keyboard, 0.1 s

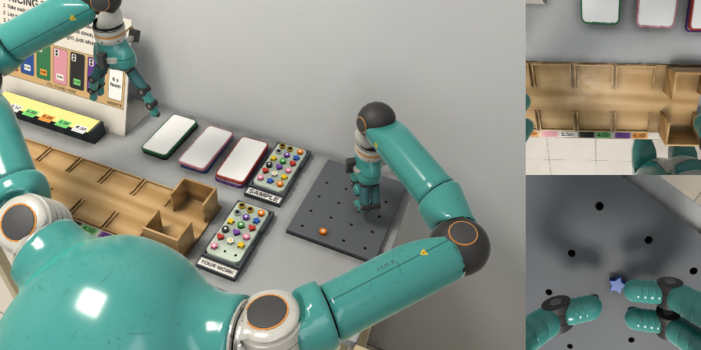R 214 887 851, -1 100 5, 18 5 -98, 15, tips 0 -17 129, 12 15 130, -12 15 130. L -291 682 944, 0 100 0, 90 0 -45, 126, tips 0 75 145, 12 -74 147, -12 -74 147. Base. Camera 928, 0 69 72, 100 0 0

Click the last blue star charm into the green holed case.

R> f7 x1
